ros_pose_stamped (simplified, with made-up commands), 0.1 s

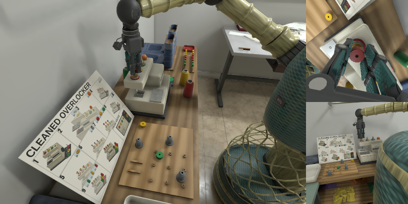R 869 -69 242, 0 0 -100, 53 -85 0, 27. Base. Camera 750 582 617, 4 -75 -66, -100 -5 0
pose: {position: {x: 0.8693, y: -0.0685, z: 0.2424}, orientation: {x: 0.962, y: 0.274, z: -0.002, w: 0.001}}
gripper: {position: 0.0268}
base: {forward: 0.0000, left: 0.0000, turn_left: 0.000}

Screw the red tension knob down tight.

pose: {position: {x: 0.8687, y: -0.0694, z: 0.2421}, orientation: {x: 0.968, y: 0.252, z: -0.002, w: 0.001}}
gripper: {position: 0.0215}
